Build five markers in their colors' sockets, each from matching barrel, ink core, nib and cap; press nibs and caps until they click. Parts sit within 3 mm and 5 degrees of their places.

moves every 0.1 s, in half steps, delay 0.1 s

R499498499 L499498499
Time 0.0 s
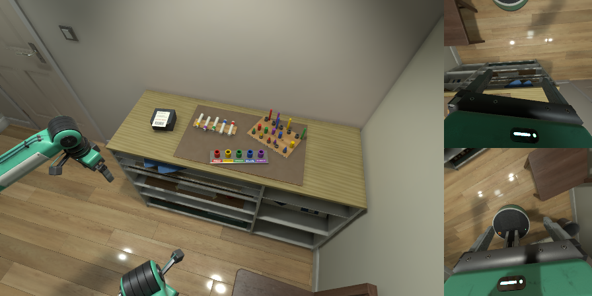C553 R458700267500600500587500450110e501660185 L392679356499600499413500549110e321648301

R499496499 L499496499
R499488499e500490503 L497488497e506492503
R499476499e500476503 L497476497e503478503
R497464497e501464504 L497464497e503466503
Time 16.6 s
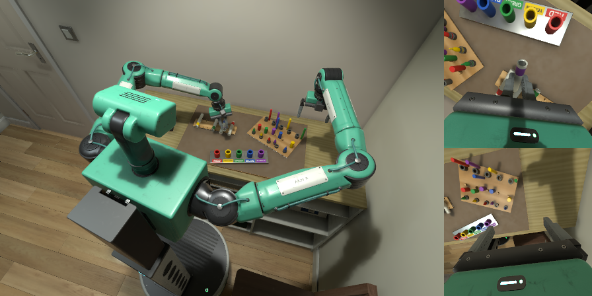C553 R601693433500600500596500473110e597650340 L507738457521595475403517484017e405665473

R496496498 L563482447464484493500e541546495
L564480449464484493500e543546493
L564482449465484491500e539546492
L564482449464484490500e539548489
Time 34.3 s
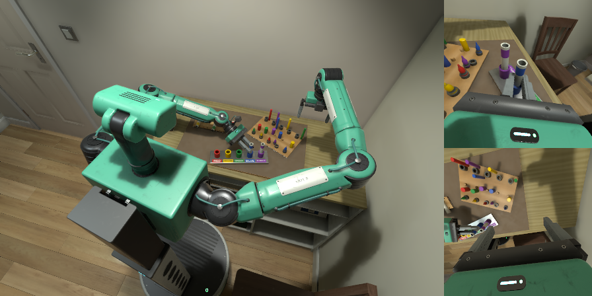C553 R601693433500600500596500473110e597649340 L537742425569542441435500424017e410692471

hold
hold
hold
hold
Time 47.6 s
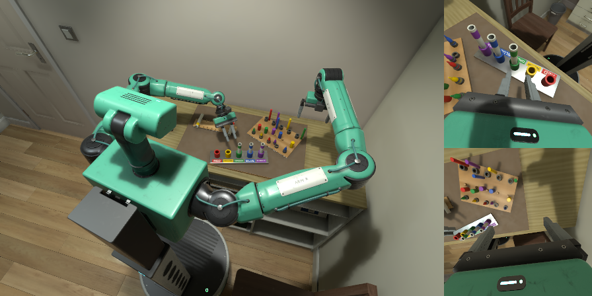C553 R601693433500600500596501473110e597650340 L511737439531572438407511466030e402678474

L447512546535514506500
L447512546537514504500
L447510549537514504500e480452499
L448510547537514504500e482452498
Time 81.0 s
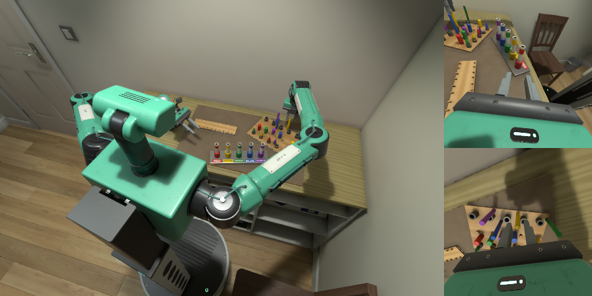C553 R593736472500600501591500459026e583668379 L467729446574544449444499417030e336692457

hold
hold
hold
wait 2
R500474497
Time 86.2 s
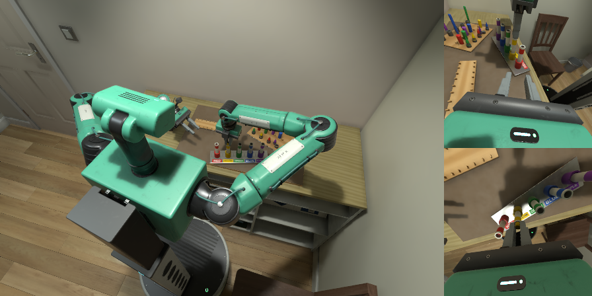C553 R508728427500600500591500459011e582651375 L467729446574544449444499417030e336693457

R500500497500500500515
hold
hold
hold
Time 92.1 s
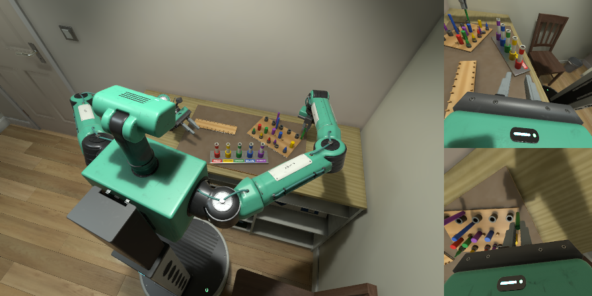C553 R610736455500600501584500445010e592666364 L468729446574544449444499417030e336692457

R464438487
R432450476
R409460466
R400466465e507472475
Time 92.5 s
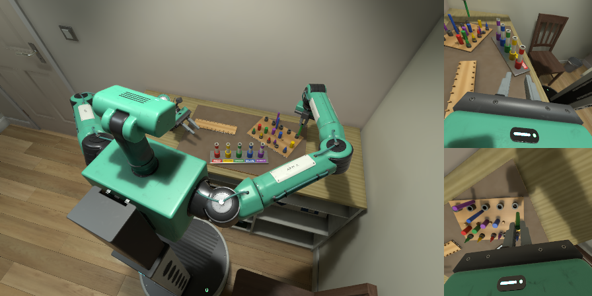C553 R600724452500600501584500445010e593660359 L468729446574544449444499417030e336692457

R394468464499500501500e502470482
R392468466
R393470463
R393470463
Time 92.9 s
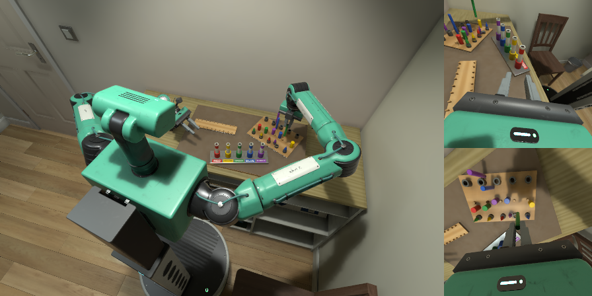C553 R578718445500600501584500445010e594654353 L467729446574544449444499417030e336692457

R394468464
R393468463499498501500
R393470463e490476512
R391470464e487472518
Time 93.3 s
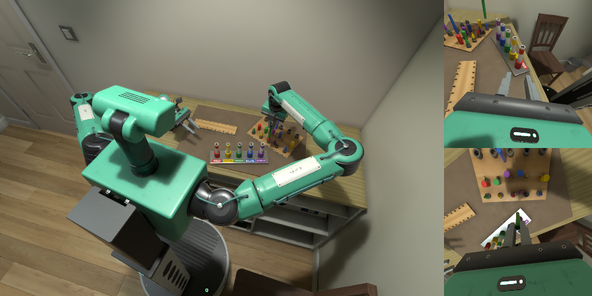C553 R557712438500600501584500446010e594650352 L468729446574544449444499417030e336692457

R391468464e483472523
R394468464e482472525
R397472464
R404480466
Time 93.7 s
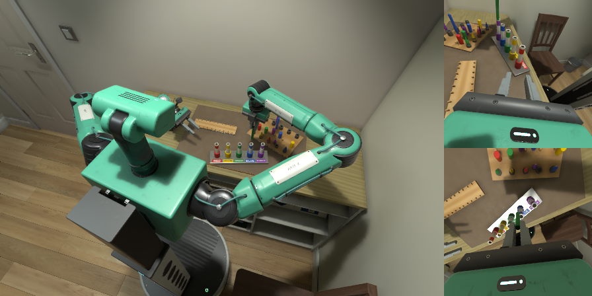C553 R534706431500600501584500446010e591644355 L467729446574544449444499417030e336692457

R432502476
R464522487
R488522492
hold
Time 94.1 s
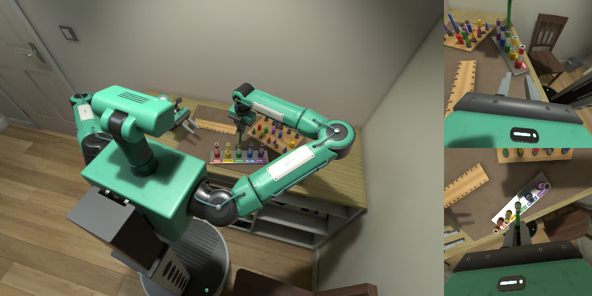C553 R522707427500600500584500446010e588642361 L467729446574544449444499417030e336692457

hold
hold
R500504497
R501510499
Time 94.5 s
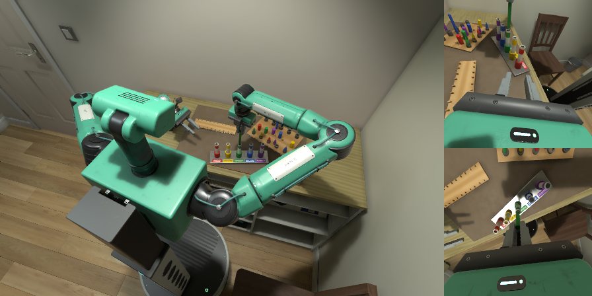C553 R522708427500600500584500446010e588642361 L467729446574544449444499417030e336692457

R501514499501500499500
R500518497
R499532496e500512508
R500548497500500500500e500516511
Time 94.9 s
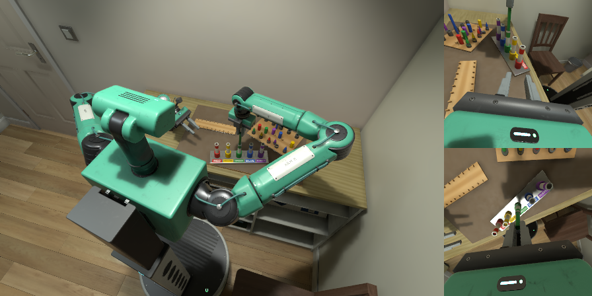C553 R522711427500600501584500446010e588643361 L467729446574544449444499417030e336692457

R500560497
R501566499
R501556499
R500540497
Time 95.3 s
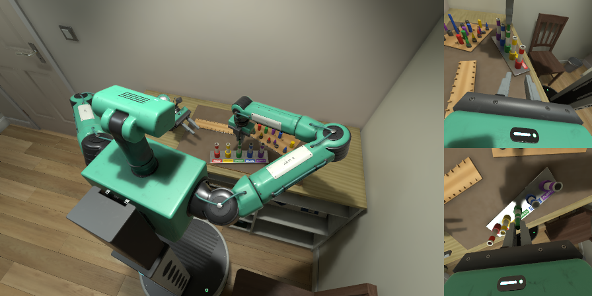C553 R522724427500600500584500446010e588648364 L467729446574544449444499417030e336692457

R499520496
hold
hold
hold
R499498499500500500516
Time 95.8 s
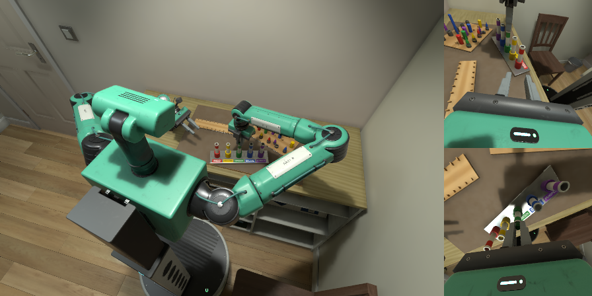C553 R522728427500600500584500446010e589651365 L467729446574544449444499417030e336692457

hold
hold
hold
hold
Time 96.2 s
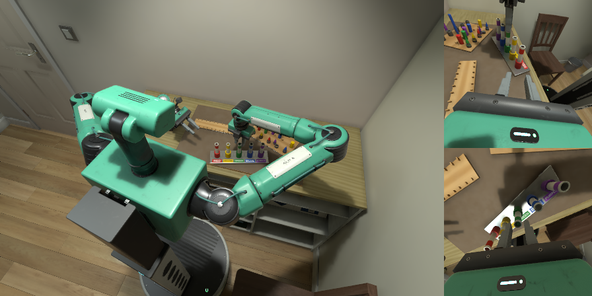C553 R522728427500600500584500446026e589651365 L467729446574544449444499417030e336692457

hold
hold
R510484505500498500500
R522474515500494500500
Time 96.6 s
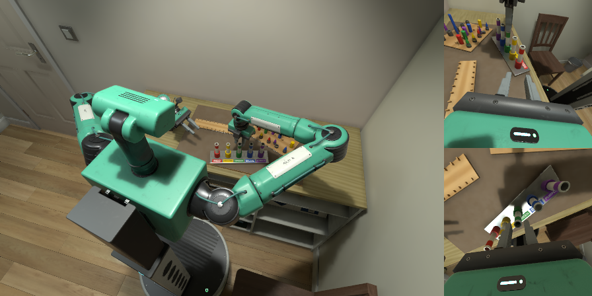C553 R522728427500600500584500446026e589651365 L467729446574544449444499417030e336692457

R545480537500492500500e502496496
R567496555500490500500e501504499
R581506567500488500500
R582508569500488500500
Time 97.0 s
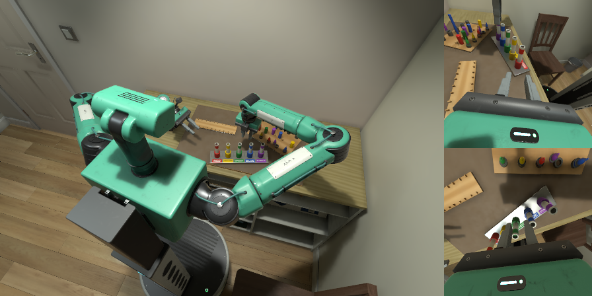C553 R533725436500600500588500452026e589651364 L467729446574544449444499417030e336692457

R582506569501488499500
R581506567501488499500
R581504567501488499500e489514526
R578506567501488499500e484514533
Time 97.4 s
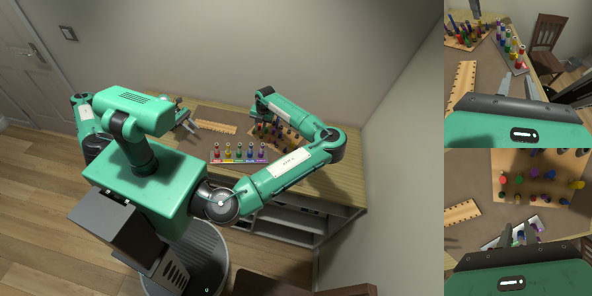C553 R550727451500600500591500460026e589655366 L467729446574544449444499417030e336693457

R579506568503490500500e483516535
R579506568503490500500
R579504568501488499500
R575506564501488499500
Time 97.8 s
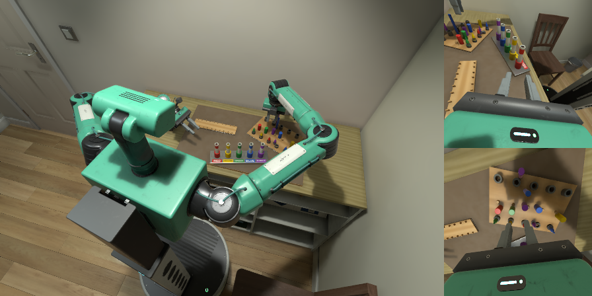C553 R567728465499600500594501467026e586658373 L467729446574544449444499417030e336692457

R556514546501490499500
R531518525501494499500
R511512509
hold
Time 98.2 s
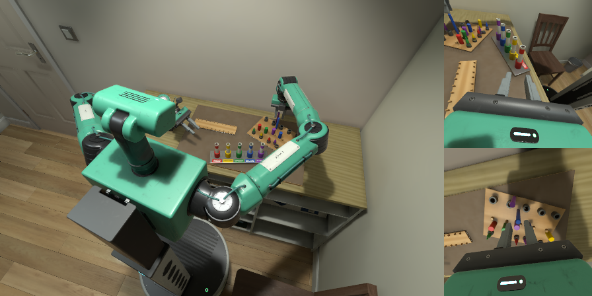C553 R577732474500600501596500473026e581663381 L467729446574544449444499417030e336692457

hold
hold
R500508500
R500516500500498500500
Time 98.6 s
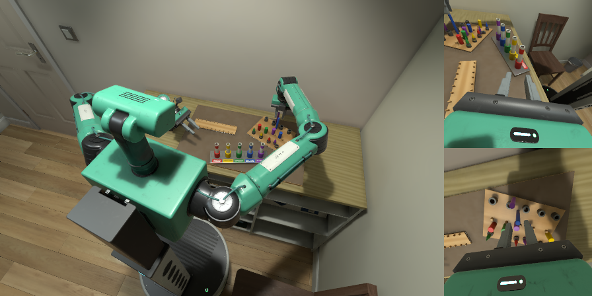C553 R577732474500600501596500473026e581663381 L467729446574544449444499417030e336692457

R500520500
R499516499
R499508499
R500502497
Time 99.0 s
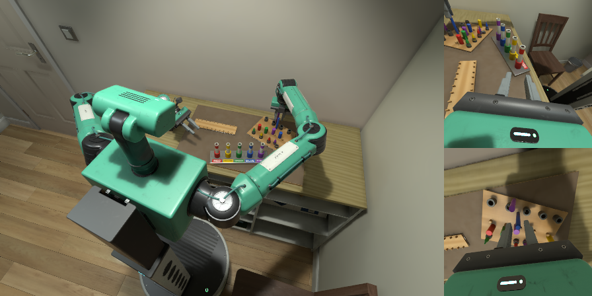C553 R577736475500600501596500474026e580665381 L467729446574544449444499417030e336692457

R500498497
R499498496501500499482
hold
R500498497
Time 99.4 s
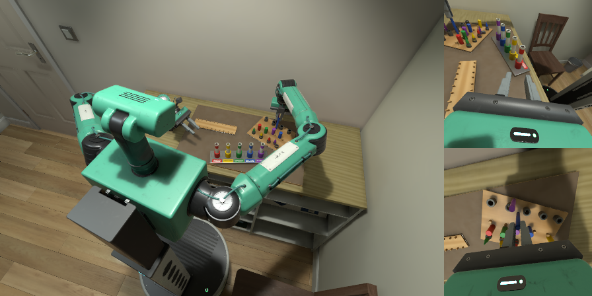C553 R577736474501600501596500474011e581665381 L467729446574544449444499417030e336692457

hold
hold
hold
R500472497
R497444494
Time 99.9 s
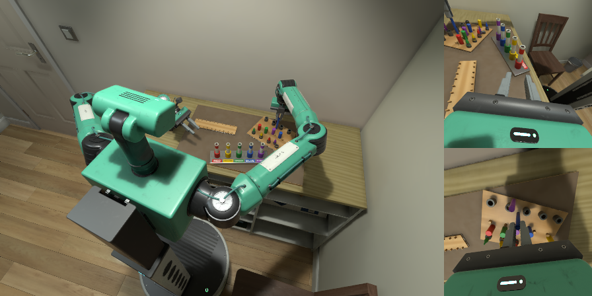C553 R577736474501600501596500474011e581665381 L467729446574544449444499417030e336692457

R484424480
R466422460e512452472
R452436441
R438456427499500501500
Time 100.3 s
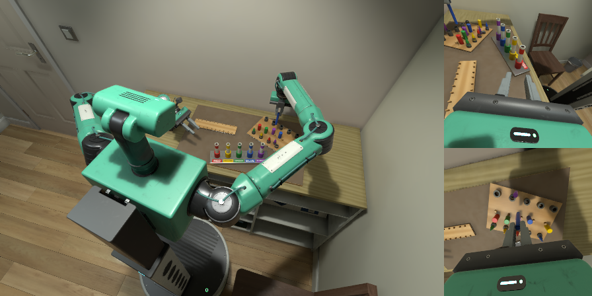C553 R571720468501600502596500474011e584655374 L467729446574544449444499417030e336692457

R433470418
R430470418
R431470419
R431472419e514478460
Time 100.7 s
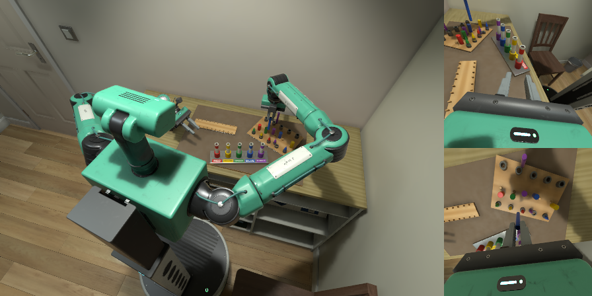C553 R557714451501600501596500474011e590651363 L467729446574544449444499417030e336692457

R431472419e512478462
R430470418e510480464
R431470419e507482469
R437474425e505482473
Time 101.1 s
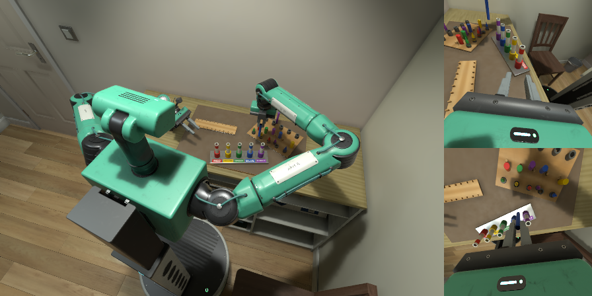C553 R545708437501600502596500474011e591647356 L467729446574544449444499417030e336693457

R453490443
R472506466
R486508485
hold
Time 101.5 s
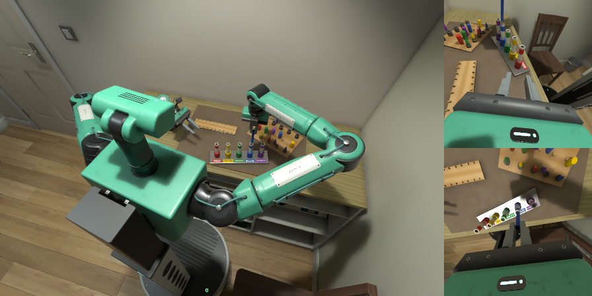C553 R536707427500600501596500474011e592645352 L467729446574544449444499417030e336693457

hold
hold
R501504499
R501510499501500501500
R501514499
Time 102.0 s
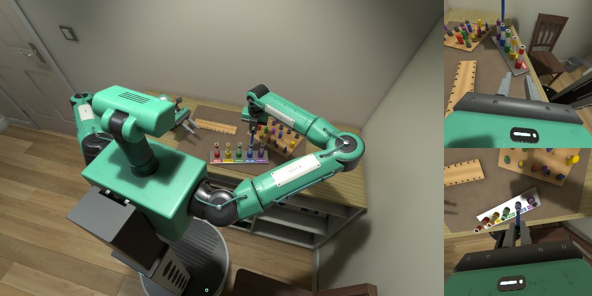C553 R536708427500600501596500474011e592645352 L467729446574544449444499417030e336692457

R500518497
R499532499
R499548499
R500562497
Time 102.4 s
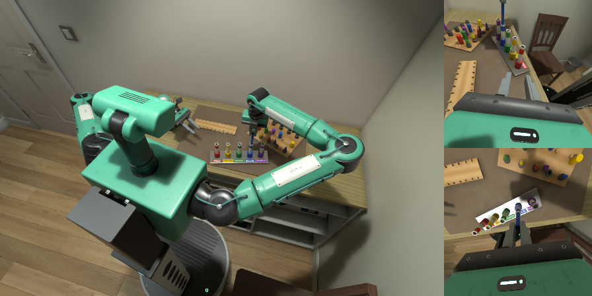C553 R536712427499600501596501473011e593647352 L467729446574544449444499417030e336692457

R500568497e502524511
R500556497
R499540499
R497520497
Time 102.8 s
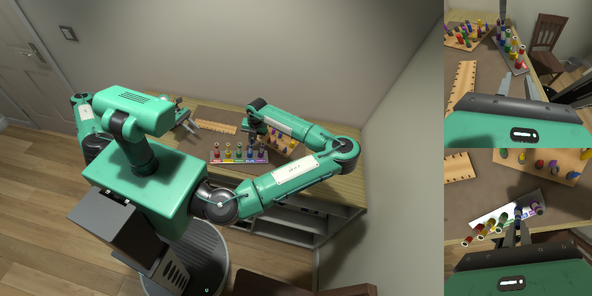C553 R536726427499600501596501474011e594652354 L468729446574544449444499417030e336692457

hold
R500498497
hold
hold
hold
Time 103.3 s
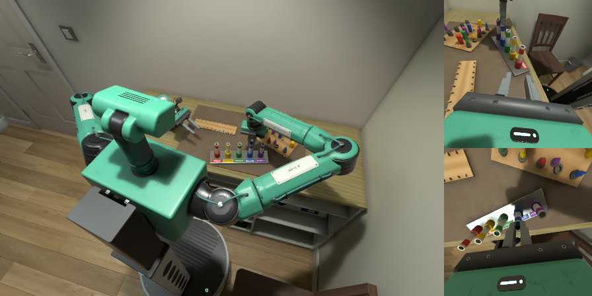C553 R536728427499600501596501474011e594654355 L467729446574544449444499417030e336692457

R500498497500500500515
hold
hold
hold
hold
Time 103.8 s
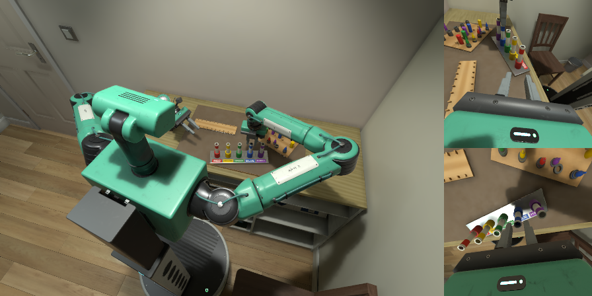C553 R536728427499600501596501474026e594654355 L467729446574544449444499417030e336692457

hold
R505484506500502500500
R515474519500504500500
R533480545500504500500
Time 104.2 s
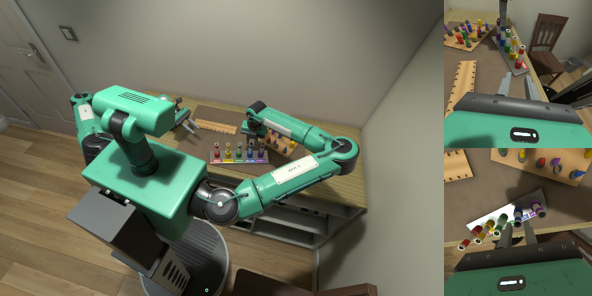C553 R537728427499600501596501473026e594653355 L467729446574544449444499417030e336692457

R551496570500504500500
R560506583500506500500e484508542
R562508582500506500500
R563506583501506499500
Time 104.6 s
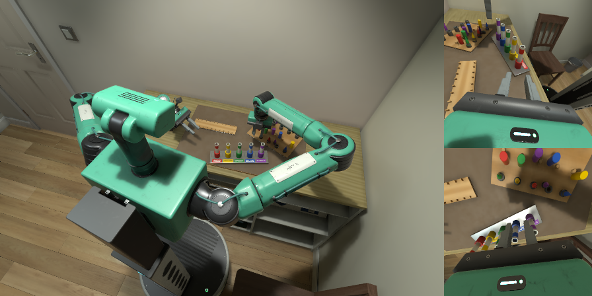C553 R546726440499600501595501470026e592654360 L467729446574544449444499417030e336692457

R562504582501506499500
R562504582501506499500
R563506583501506499500e466512561
R564508585501506499500
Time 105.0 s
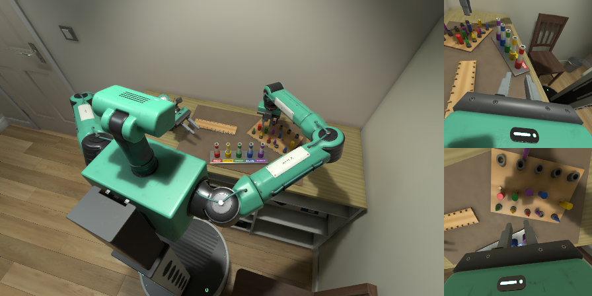C553 R559727458499600500594501466026e587657369 L467729446574544449444499417030e336692457

R563506583501506499500
R562506582501506499500
R559506579500506497500
R541512557
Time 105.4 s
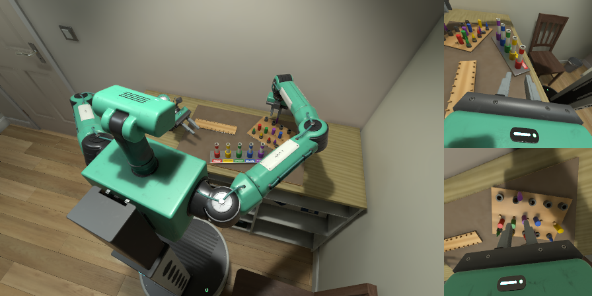C553 R573729476499600500592501462026e579661383 L467729446574544449444499417030e336692457

R524518532501504499500
R511514512
hold
hold
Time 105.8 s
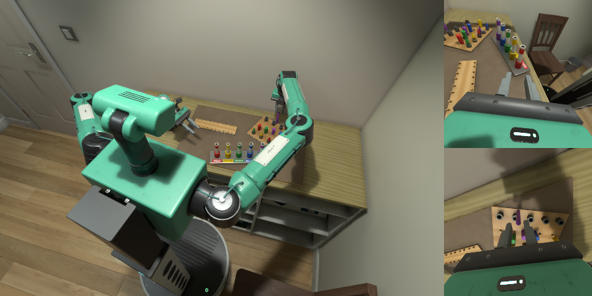C553 R579732485500600500591500459026e572666391 L467729446574544449444499417030e336692457

hold
R502506496501500499500
R502514496
R502518496501498499500
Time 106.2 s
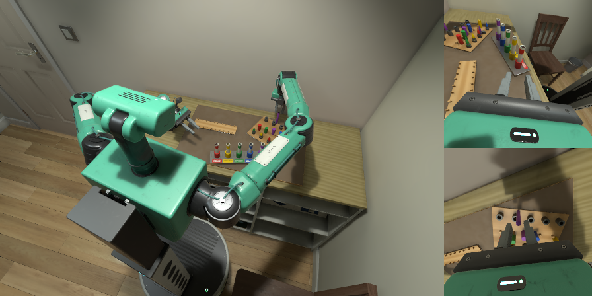C553 R579732485500600501591500459026e572666391 L467729446574544449444499417030e336692457

R500516497
hold
hold
hold
